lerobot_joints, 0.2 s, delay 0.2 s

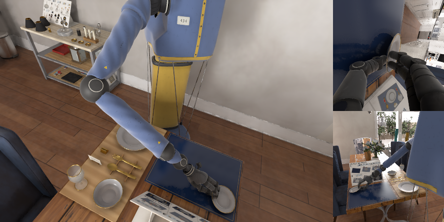R joints 62 32 -107 84 -1 -6 69, 852 36 801, 45 67 -58, 32 49 81, 0, tips 0 -13 176, 15 10 178, -15 9 178. Torso joints 890. Camera 1159 -369 1758, -68 20 -70, 18 98 10
{"j1.pos": 62.0, "j2.pos": 32.2, "j3.pos": -107.3, "j4.pos": 83.9, "j5.pos": -0.6, "j6.pos": -6.2, "j7.pos": 69.2, "grip.pos": 0, "thumb_x.pos": 0.0, "thumb_y.pos": -12.8, "thumb_z.pos": 176.4, "index_x.pos": 15.2, "index_y.pos": 10.3, "index_z.pos": 177.7, "middle_x.pos": -15.2, "middle_y.pos": 8.6, "middle_z.pos": 178.3, "t1.pos": 890.0}

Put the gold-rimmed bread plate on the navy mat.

{"j1.pos": 64.6, "j2.pos": 30.9, "j3.pos": -108.1, "j4.pos": 84.1, "j5.pos": -7.9, "j6.pos": -8.8, "j7.pos": 72.8, "grip.pos": 0, "thumb_x.pos": 0.0, "thumb_y.pos": -1.2, "thumb_z.pos": 171.5, "index_x.pos": 15.2, "index_y.pos": -0.9, "index_z.pos": 172.7, "middle_x.pos": -15.2, "middle_y.pos": -5.2, "middle_z.pos": 171.5, "t1.pos": 889.8}
